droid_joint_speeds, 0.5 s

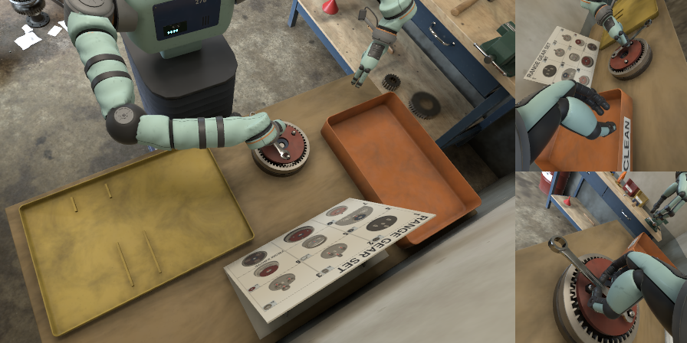R joints 86 26 -70 79 127 -71 -16, 454 96 62, -11 -1 -99, -18 98 1, 3, tips 15 28 90, 15 48 92, 6 38 52. L joints 53 112 -49 110 149 -59 -29, 431 388 167, 1 0 -100, -64 77 0, 20, tips 12 -23 104, 20 -55 106, 6 -56 105. Torso joints 226. Base. Camera 828 -257 890, -32 29 -90, 47 88 12

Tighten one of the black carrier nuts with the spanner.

[0.01, -0.04, 0.01, -0.09, 0.02, -0.03, -0.04, 1.00, 0.000, 0.000, 0.000, 0.000, 0.000, 0.000, 0.000, 0.000, 0.000, 0.00, 0.00, 0.00, 0.00, 0.00, 0.00, 0.00, 0.75, 0.000, 0.000, 0.000, 0.000, 0.000, 0.000, 0.000, 0.000, 0.000, 0.000, 0.000, 0.000, 0.000]
